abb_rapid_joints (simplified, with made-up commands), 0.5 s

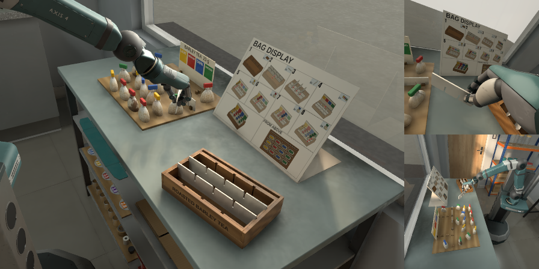R joints 81 13 110 15 32, 177 -558 146, 34 -10 -94, -28 -96 1, 0, tips 15 40 125, 21 54 126, 4 54 126. Torso joints 473. Base. Camera -705 -431 642, 80 -19 -57, -20 -98 5
MoveAbsJ [81.2,13.0,110.3,14.8,31.7], v10, fine, tool0;
g_MoveTo 0.0;
Set_thumb [14.9,39.9,124.6];
Set_index [20.9,53.6,125.8];
Set_middle [3.9,54.0,125.6];
Set_torso [473.3];
Set_base [0.0,0.0,0.0];

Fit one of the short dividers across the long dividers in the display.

MoveAbsJ [81.3,13.1,110.2,14.9,31.6], v200, fine, tool0;
Set_thumb [15.9,47.9,121.6];
Set_index [20.4,48.3,123.6];
Set_middle [4.1,51.4,124.5];
Set_base [70.4,-8.9,-14.8];
